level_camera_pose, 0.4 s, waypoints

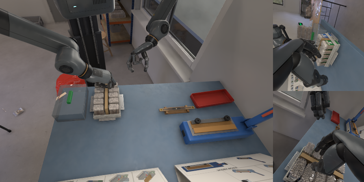R -115 503 430, -1 98 17, 99 -2 14, 29, tips 16 24 123, 26 70 125, 6 70 124, -13 40 66. L 50 464 512, 8 76 -64, 99 0 12, 52, tips 17 -13 123, 27 -81 125, 6 -81 124, -13 -40 67. Camera 617, 6 78 62, 100 -8 0
R471626358499598517599498514029t500500500i500500500m500500500r500500500 L513616378508576436599500512052t500500500i500500500m500500500r500500500

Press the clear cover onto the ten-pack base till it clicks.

R457617352499598517599499514029 L512616378508576436599501513052
